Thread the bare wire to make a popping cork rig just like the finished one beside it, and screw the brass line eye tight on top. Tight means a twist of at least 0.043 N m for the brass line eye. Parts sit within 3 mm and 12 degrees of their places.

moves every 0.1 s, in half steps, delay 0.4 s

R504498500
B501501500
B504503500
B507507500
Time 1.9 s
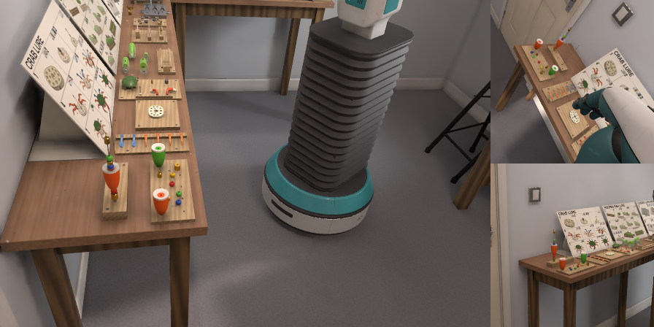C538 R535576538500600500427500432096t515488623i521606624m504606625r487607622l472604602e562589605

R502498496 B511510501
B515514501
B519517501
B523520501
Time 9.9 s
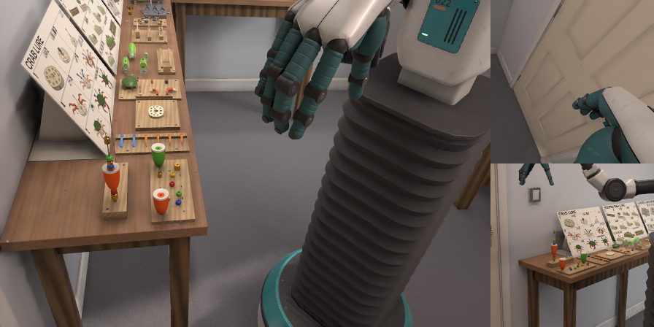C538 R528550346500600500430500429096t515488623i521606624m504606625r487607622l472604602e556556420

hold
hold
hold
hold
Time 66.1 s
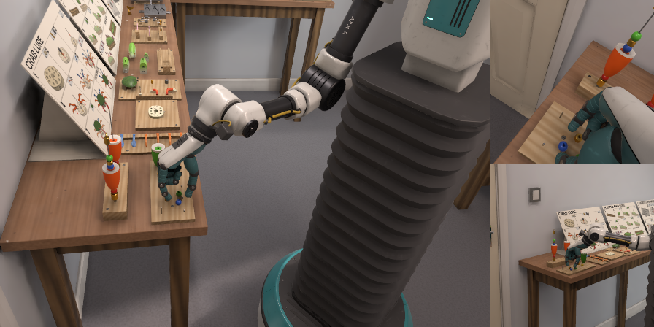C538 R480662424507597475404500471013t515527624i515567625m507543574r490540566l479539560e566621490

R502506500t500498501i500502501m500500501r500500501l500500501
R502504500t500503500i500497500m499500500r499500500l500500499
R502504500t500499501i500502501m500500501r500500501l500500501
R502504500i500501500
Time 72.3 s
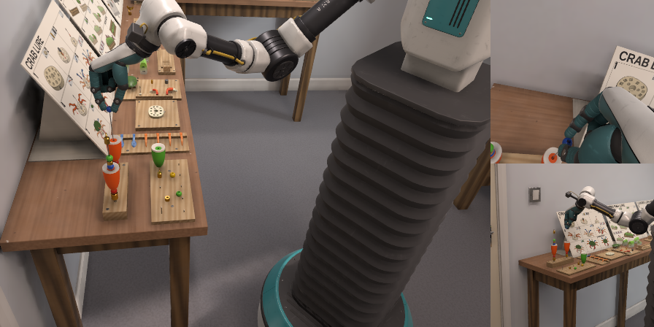C538 R441619445496597475401500516001t515535624i516559626m507544568r490542560l479541554e533603492

R502506498
hold
hold
R504496500
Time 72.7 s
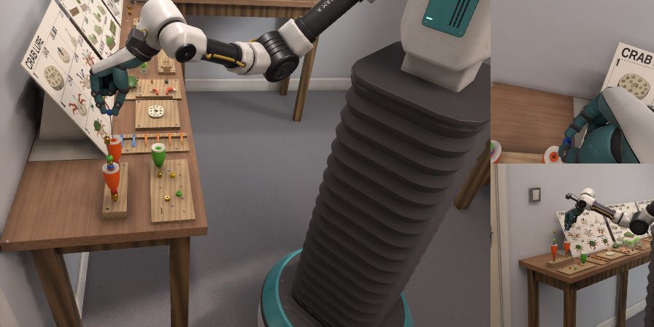C538 R441622445496597475401500516001t515535624i516559626m507544568r490542560l479541554e533604492

Rt501505499
hold
Rr500500501l500500501
R502502500
R502520502
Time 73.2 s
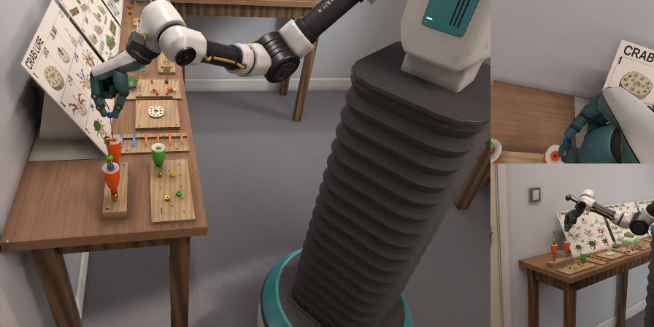C538 R441623445496597475401500516001t515535624i516559626m507544568r490542560l479541554e534604492

R504540502
R504552502
R504552502
R502542502
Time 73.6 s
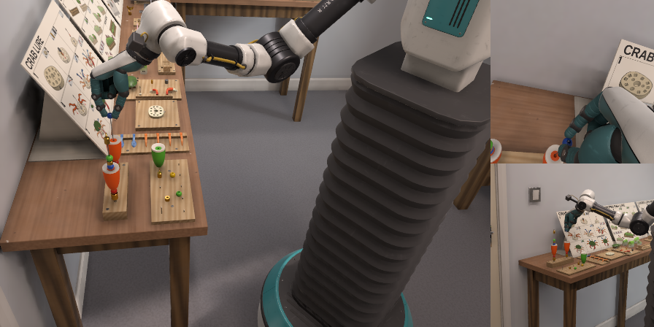C538 R441626445496597475401500516001t516535625i516559626m507544568r490541561l478541555e534605492

R502528502
R502512500
hold
hold
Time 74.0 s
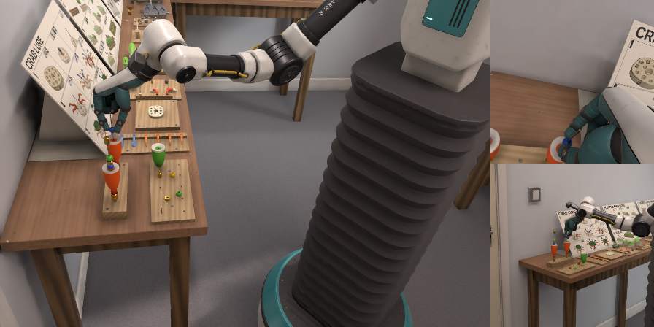C538 R441635446496597475401500516001t516535625i516559626m507544568r490541561l478541555e537607493

Rm500500501
Rt501503499i500499499
Rt500491502i498512502m500500502
Rt499475502i498529502m500500502r500500502l501499501
Rt499458500i498538500m499501503r500499503l500500502
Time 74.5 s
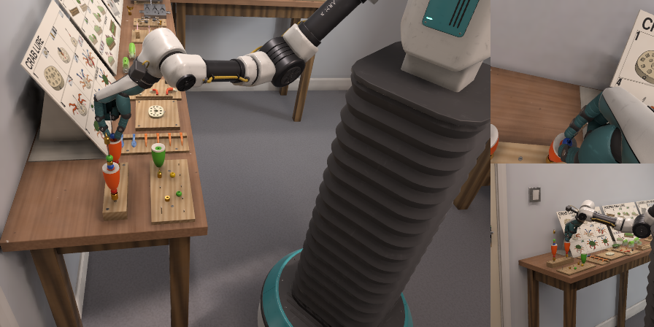C538 R441637446496597475401500516001t516535625i516559626m507544568r490541561l478541555e537607493

Rt500464497i500526498m499501503r500498504l500500502
Rt500477497i501520496m500500504r500499503l500500502
Rt500490497m500499503r500500502
Rl500500501
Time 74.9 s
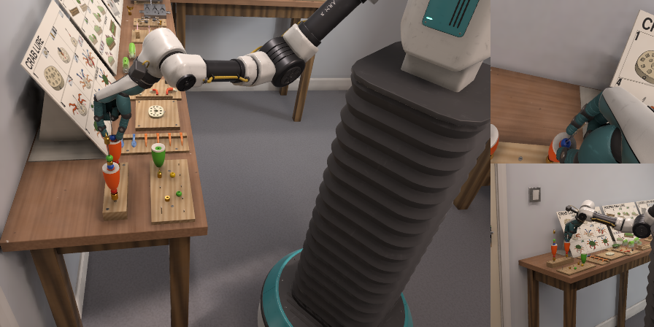C538 R441637446496597475401500516038t515512627i514586628m507544570r490541562l479540556e537607493

Rt500497499r500500501l500500501
R504496502t500507501i500495501l501499502
R505494514t500515501i500488501
R511492529t500516498i500488500
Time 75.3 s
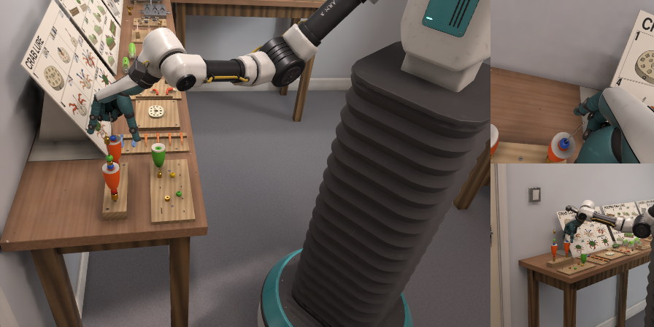C538 R441637446496597475401500516068t515490624i515602625m506544574r490540565l478540558e537607493

R532488542t500512494
R556486543t500511487i500492489
R579500520500502500500t501510485i501488482
R591520486500504500500t501512488i501490484
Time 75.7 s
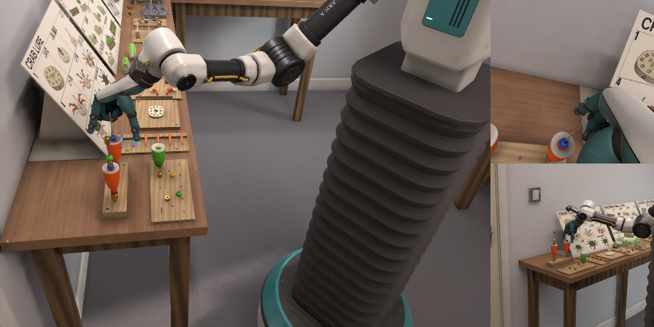C538 R442637447496597475401500516055t515499624i515594627m506543574r490540566l479539560e538608496

R588546458500508500500t501512494i501491492
R573560445500510500500i501490498
R557570441500512500500t500504500i501490500
R549574438500512500500t500500499i501495500
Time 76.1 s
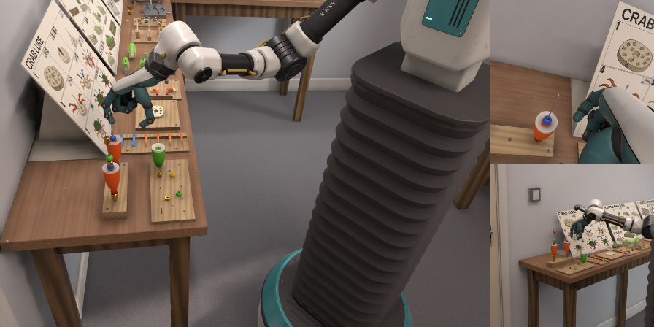C538 R453636453495597474402499517032t516514610i516579612m506543574r490540566l479539560e546613505

R545568440500510500500t500499500i500497500
R541558442500508500500
R532546449500508500500t500503500
R524538459500506500500t500502500
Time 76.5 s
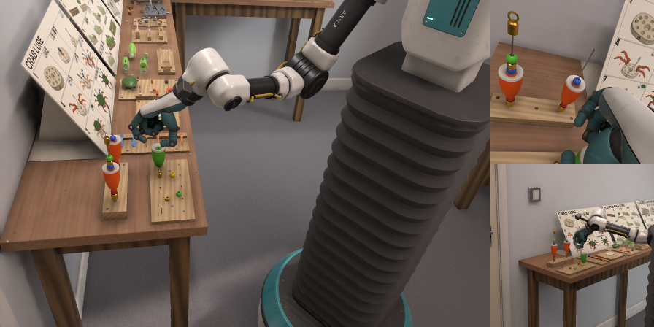C538 R467650441493597475403499525017t517524607i517568608m506543574r490540566l479539560e560620493

R515528471500504500500t500503499i500497499m500500499r500501498l500500499
R511518478t501503500i500499500m500501500r500501500l500500499
R507508488500502500500t500502499i500498499m500500499r500500499
R506502494t501501500i500501500m500500501r500500501l500500501
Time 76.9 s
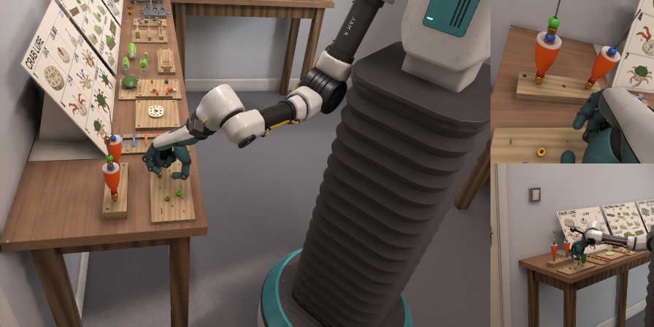C538 R473660432492597475405500530016t517525607i517567608m506543574r490540566l479539560e567621482

hold
hold
hold
hold
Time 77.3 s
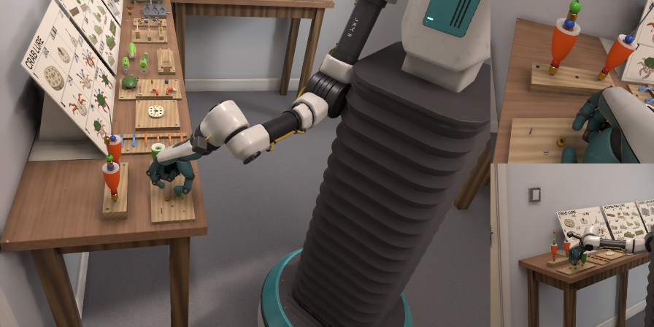C538 R475664428492597476405500532012t517528606i518565607m506543573r490540565l479539559e568620479

hold
R500498502
hold
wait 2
R500498498
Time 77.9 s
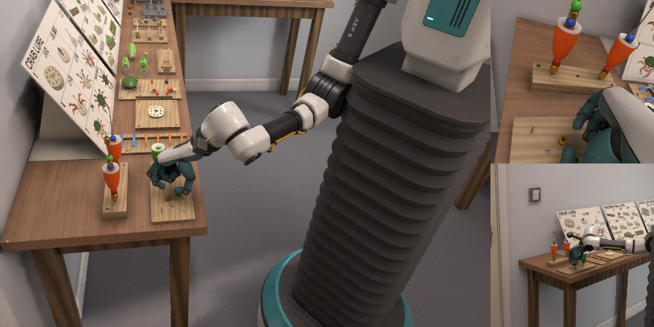C538 R475664428492597476405500532012t518528606i518566607m506543574r490540566l478539560e568620480

R498500494
R496502490500502502500
R498506490
R500508492
R498506494
R498506494
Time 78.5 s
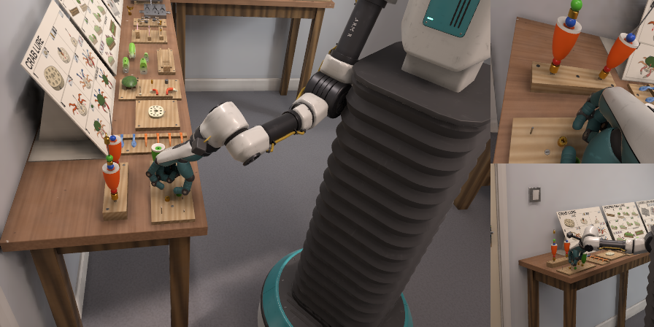C538 R474665428491597476405499532012t518528606i518566607m506543574r490540566l478539560e568620479

R500506496
R502508498
R502508498
R500506498
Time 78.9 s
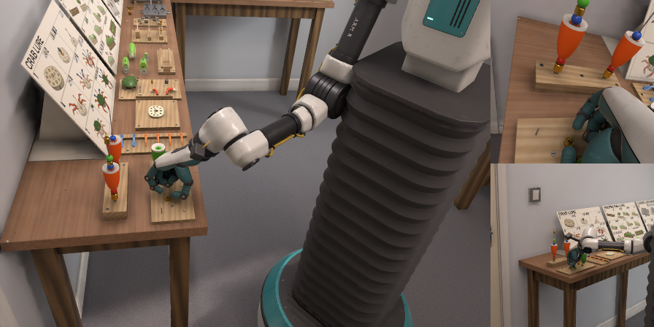C538 R473667427491597476405499532012t518528606i518566607m506543574r490540566l478539560e567620477

R500506500
R500504500
R502504500
R502502500
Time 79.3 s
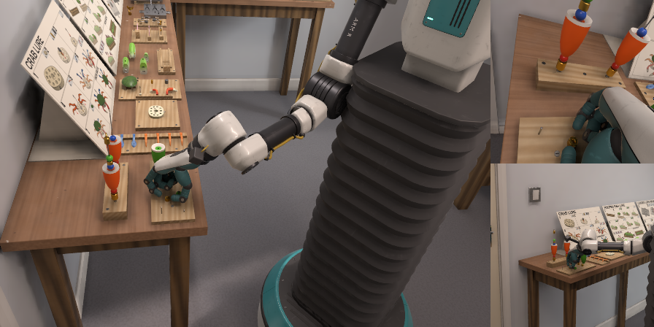C538 R473669426491597476405499532012t518528606i518566607m506543574r490540566l478539560e567619477

hold
hold
hold
R502500500
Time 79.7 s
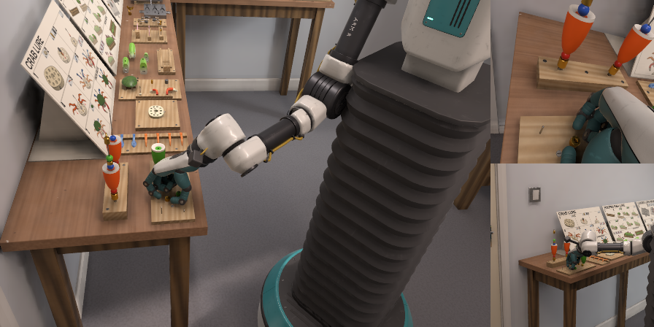C538 R473670426491597476405499532012t518528606i518566607m506543574r490540566l478539560e567619477

R502502500502498498500
R502496500500500500500
R502496500500500500500t499500501
hold
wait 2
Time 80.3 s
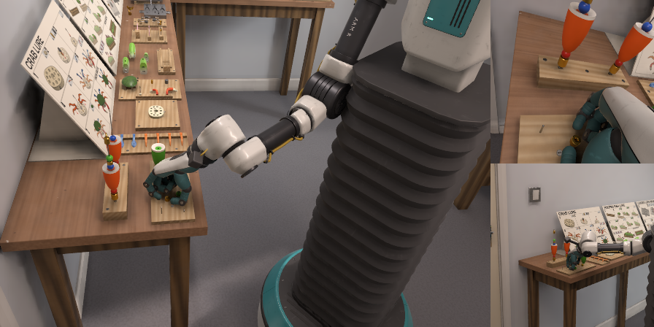C538 R473671426492597476405500532012t518528606i518566607m506543574r490540566l478539560e566619477

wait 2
R504498500
R506496502500498500500
R508498502
R506500504
R504502502
R502496500
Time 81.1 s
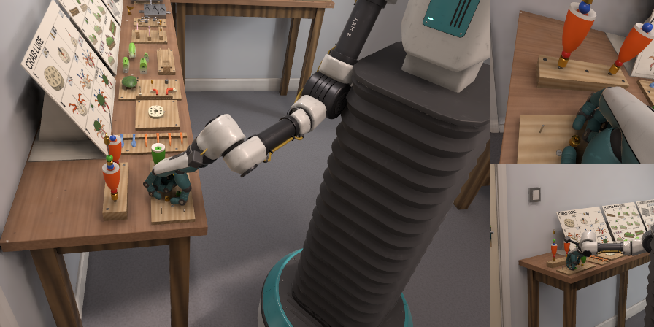C538 R473670426491597476405500532012t517528606i518566607m506543574r490540566l478539560e567619477

Rt499499500
hold
hold
hold
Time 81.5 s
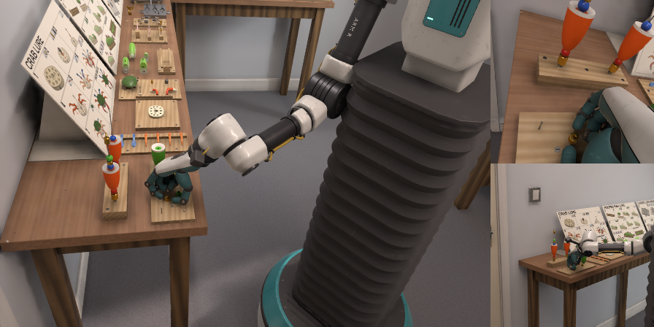C538 R474670427492597476405500531012t518528606i518566607m506543574r490540566l478539560e567620478

hold
Rt500504500i500495500
hold
Rt501504500
Ri501495500
Rt500502500
Rt500502500i501495500
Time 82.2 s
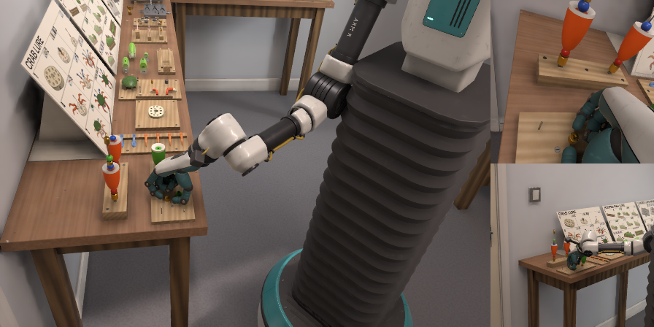C538 R474670427492597476405500531010t517529606i518564608m506543574r490540566l478539560e567620478

Rt500503500i500495500
Rt500502500i499500500
Rt500501499i500499499m500500499r500500499l500500499
Rt500501498i500498498m500500497r500500497l501500497
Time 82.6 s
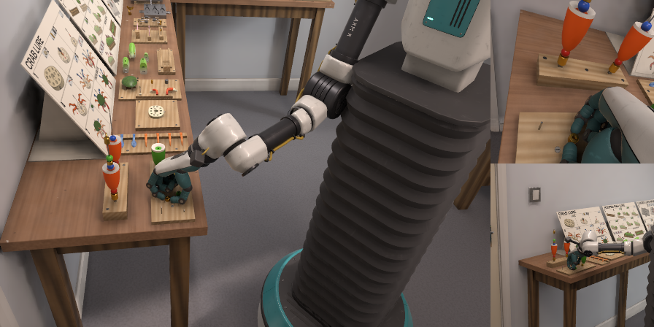C538 R474670427492597476405500531003t518533606i519558608m506543574r490540566l478539560e567620478

Rt500502498i501495498
Rm500500497r500500497l501500497
Rm500500497r500500497l500500498
Rm500500497l500500498
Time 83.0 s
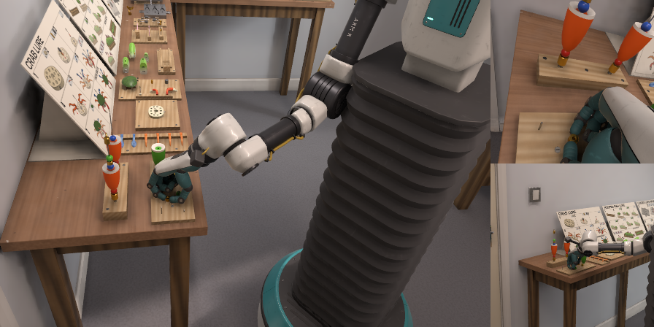C538 R474670427492597476405500531002t517534606i518557608m506543573r490540564l479539558e567620478

Rm500500497r500501497l500501498
Rt500502499m500500497
R502494500
R502488500
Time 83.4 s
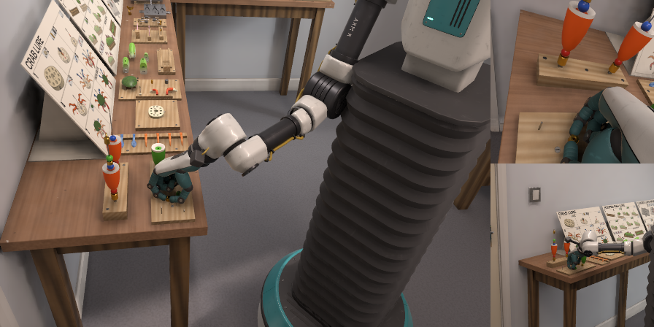C538 R474670427492597476405500531001t517534606i519557608m506544569r490540561l479539556e567620478

R502478502
R500466504
R491450512
R479434523500498500500
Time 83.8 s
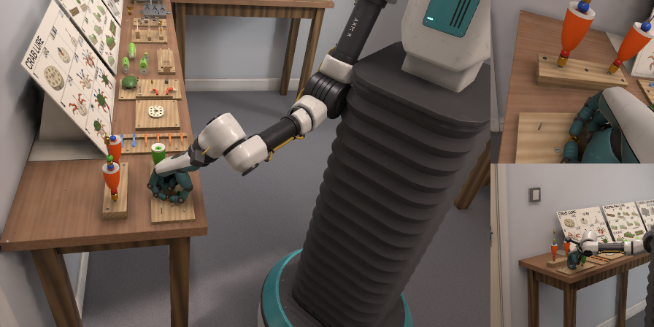C538 R474669427492597476405500531001t517534606i519557608m506544566r490541560l479540554e567620478

R468418539500496500500
R460408552502492500500
R455404558502490500500
R453404558500490500500
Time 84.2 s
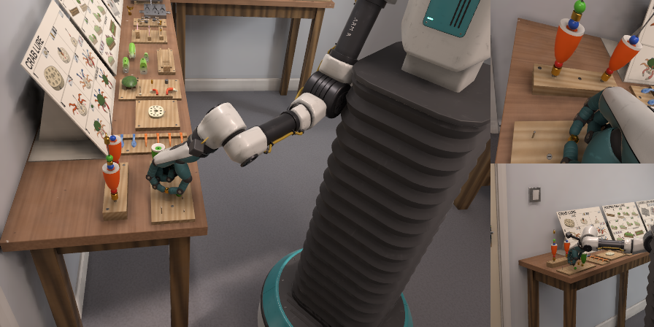C538 R472661429492597476405500531001t517534606i519557608m506544566r490541560l479540554e566620480

R453404556500490498500
R451404558500490498500
R448408550500490500500
R446420536500490500500
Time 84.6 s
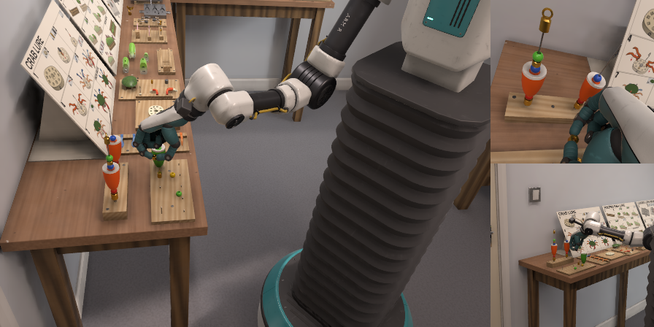C538 R463644440493597475403499525001t517534606i519557608m506544566r490541560l479540554e555617490

R445438513
R446458496500496500500
R455476486
R467490484
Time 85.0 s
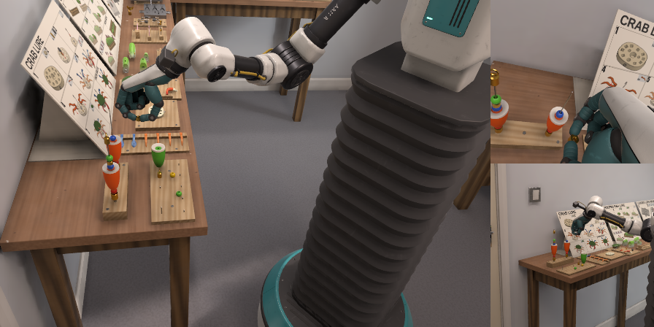C538 R453627449495597475402500519001t517534606i519557608m506544566r490541560l479540554e541610501

R482496489
R494496494
hold
hold
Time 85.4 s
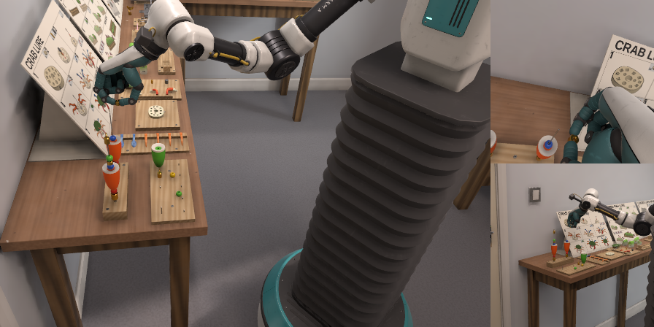C538 R443622448496597475401500517001t517534606i519557608m506544566r490541560l479540554e534605496

hold
hold
R502498498
R500500496
R498502494
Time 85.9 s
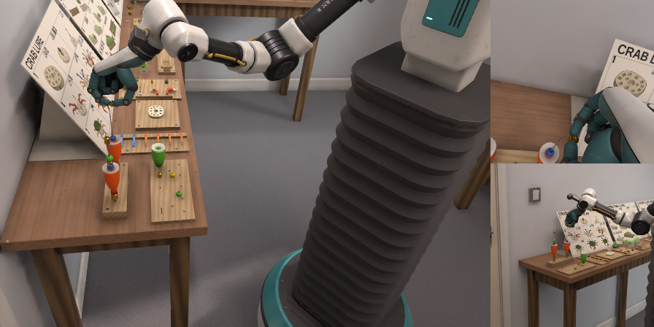C538 R442622447496597475401500517001t517534606i519557608m506544566r490541560l479540554e533604494

R496502492
R496502492
R498502492
R500504494
R500506496
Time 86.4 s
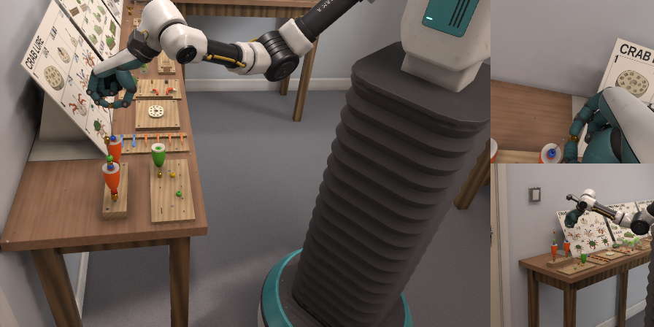C538 R441623446496597475401500517001t517534606i519557608m506544566r490541560l479540554e533604493

R502508498
R502508498
R504510500
R504512500
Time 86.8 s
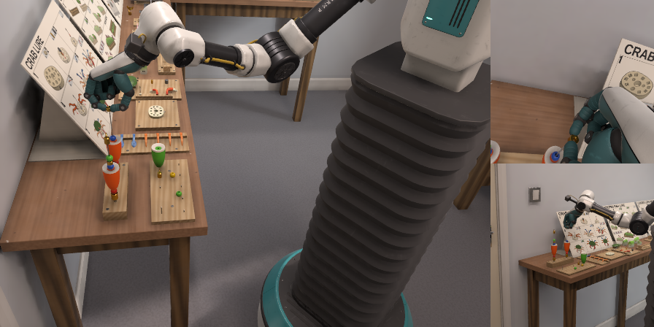C538 R440624445496597475401500517001t517534606i519557608m506544566r490541560l479540554e534604491

R502512500
R502510498
R502506500
hold
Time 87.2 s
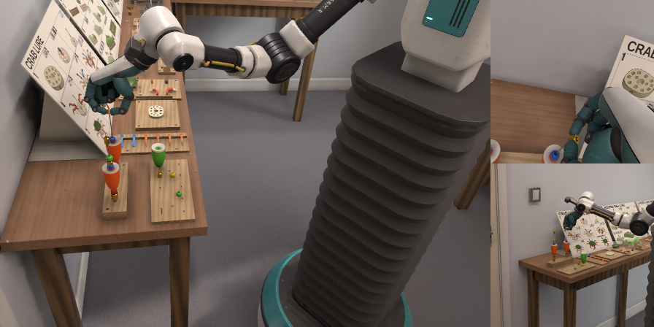C538 R440627445496597475401500517001t517534606i519557608m506543566r490541560l479540554e534605491

hold
hold
hold
hold
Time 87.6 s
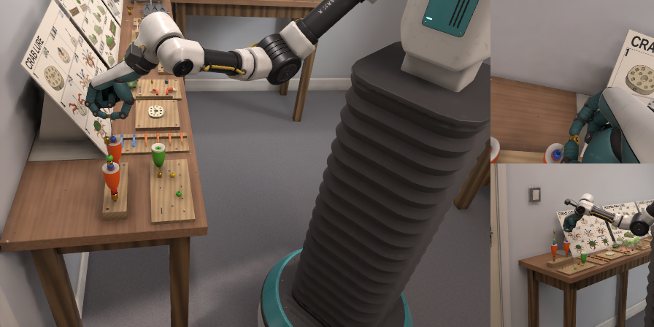C538 R440629445496597475401500517001t517534606i519557608m506543566r490541560l479540554e535605491

R504494498t501501500i501497498m500501500l500500499
hold
hold
hold
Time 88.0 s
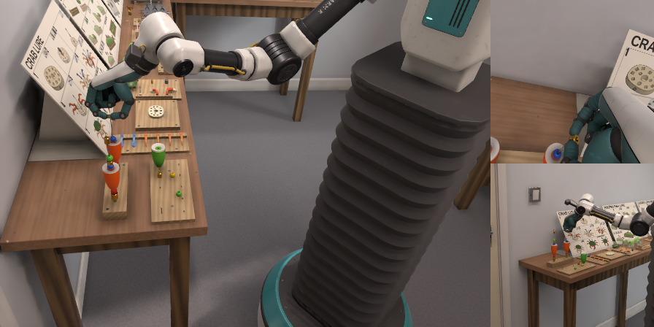C538 R440629445496597475401500517001t517534606i519557608m506544566r490541560l479540554e535605491

R502512500
R502528500
R502542500
R500540498
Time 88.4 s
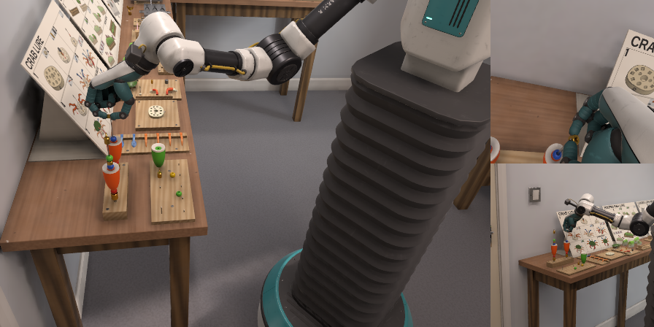C538 R440628445496597475401500517002t518534606i519557608m506544566r490541559l478540553e535605491

R502534496
R504524496
hold
R504502500t500502500i500497499
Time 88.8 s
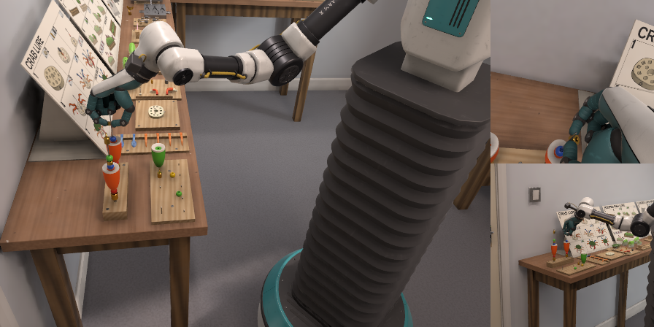C538 R440636445496597475401500517001t518534606i519556607m506544566r490541559l478540553e536606491

Rt500503499
hold
Rt499504501i500498502m500499508r500499507l501499506
hold
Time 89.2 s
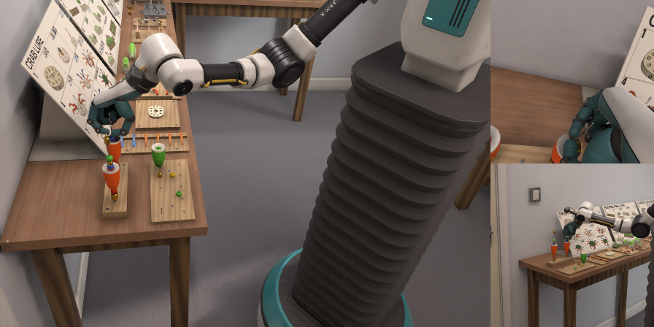C538 R440639444496597475401500517000t518535606i520554606m506544566r490541559l478540553e537607490

Rt500503501i500498501l500499505
Rt500499500i500499500
Rt500501498i500498498m500500499r500500499
Rt500502499i500498499l500500499
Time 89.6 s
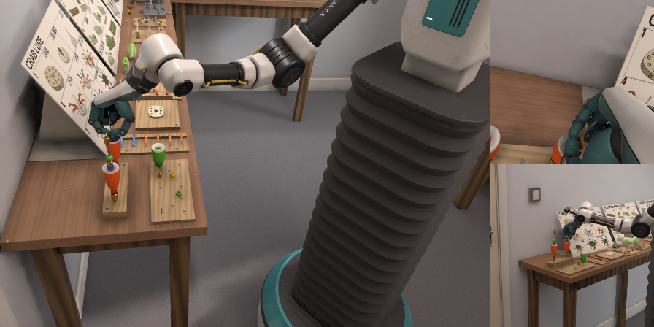C538 R440639444496597475401500517000t518539606i519552608m506543572r490540565l479539558e537607490

Rt500501500i500499500m500500499r500500499
Rt500499501i500502501m500500501r500500501l501500500
Rt500496501i500505501r500500501l500500501
Rt500493500i499510500
Rt499487501i498514500
Rt500491500
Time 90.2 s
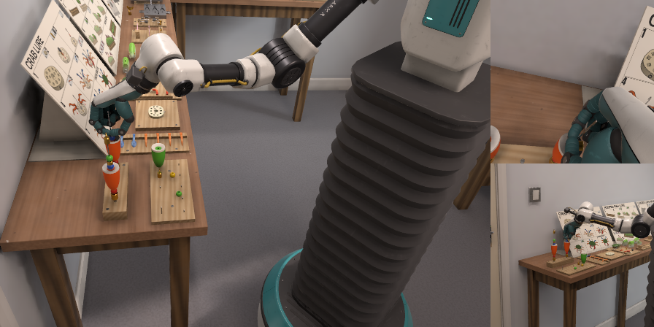C538 R440639444496597475401500517000t518539607i519552608m506543573r490540566l479539559e537607490

Rt500495500i499506500
Rl501500500
hold
R504494504
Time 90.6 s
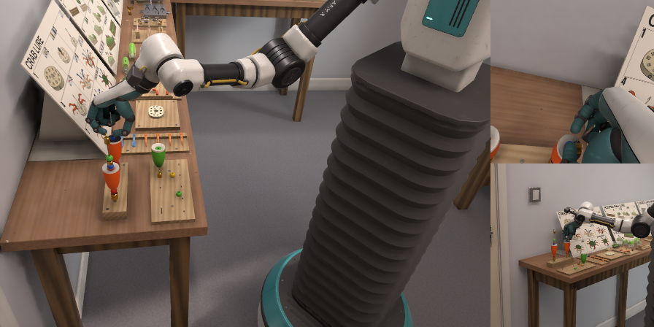C538 R440639444496597475401500517011t517528607i518565608m506543574r490540566l478539560e537607490

R509492514
R521488527
R543486530
R567490521
R584508498
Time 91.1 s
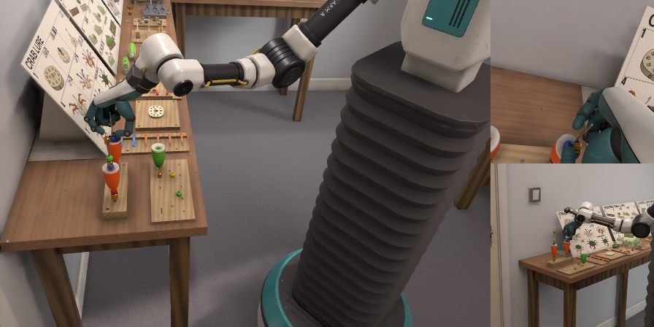C538 R440639445496597475401500517013t518528607i517567608m506543574r490540566l479539560e537607492

R591528476500498500500
R588548460500494500500
R580558456500488500500
R572564457500482500500
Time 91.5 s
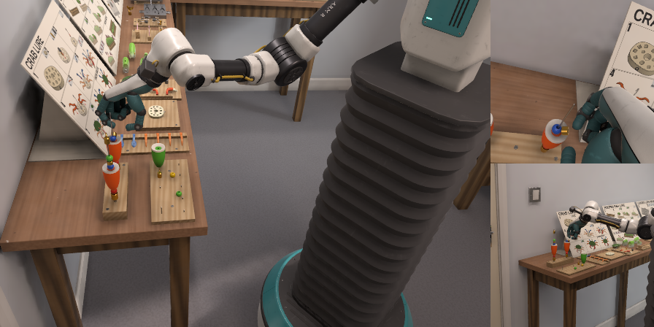C538 R449638450495597475401500517013t518528607i517567608m506543574r490540566l479539560e544612500

R564562463500478500500
R556556465500476500500
R550548466500478500500
R543540470500482500500
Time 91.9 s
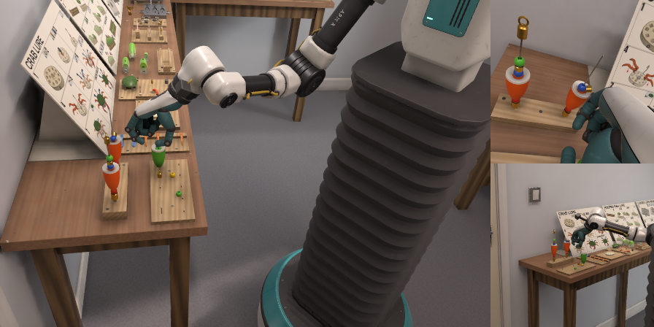C538 R467649441497597475401499510013t518528607i517567608m506543574r490540566l479539560e558619497

R535532476500488500500
R525524483498490500500
R517516489
R508506494500496500500
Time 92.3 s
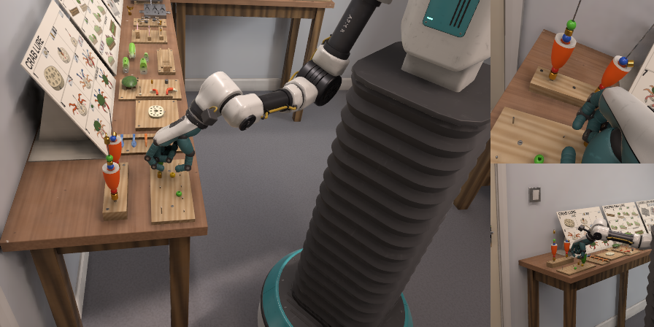C538 R477660435501597475400499496013t518528607i517567608m506543574r490540566l479539560e567622495

hold
R502496498
hold
hold
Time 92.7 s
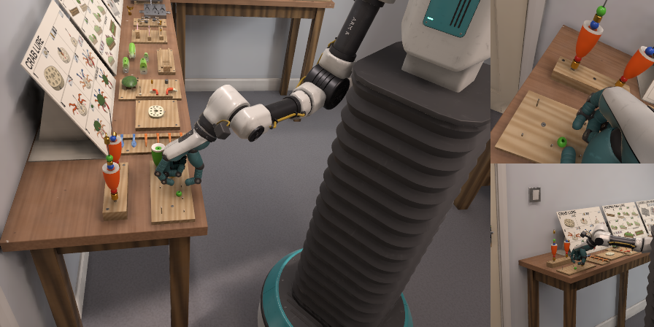C538 R481664433502597474400500491013t518528607i517567608m506543574r490540566l479539560e570622494

hold
hold
R500500498
hold
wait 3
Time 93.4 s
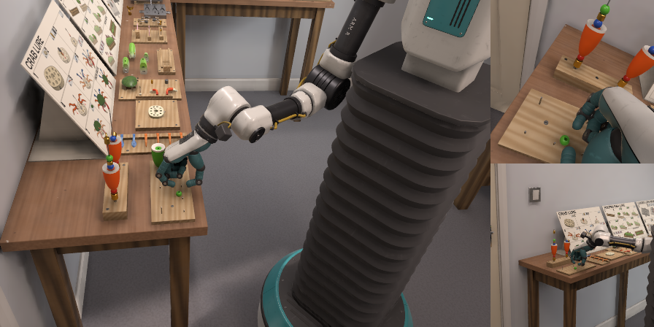C538 R481664432502597475400500490013t518528607i517567608m506543574r490540566l479539560e570622494

R500500496
R498504494
R498506494
R500508496
R502508498
R502510498
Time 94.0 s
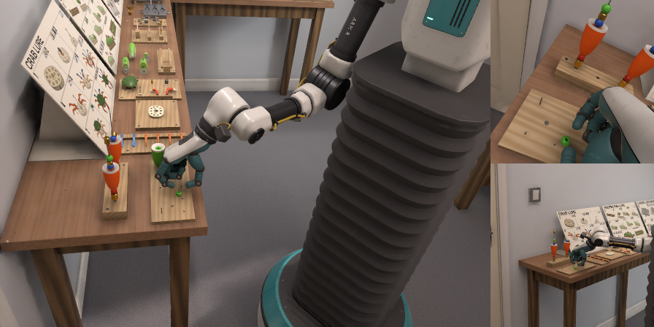C538 R480665432502597475400500490013t518528607i517567608m506543574r490540566l479539560e570622493

R502510498
R502508498
R502508500
R502508500
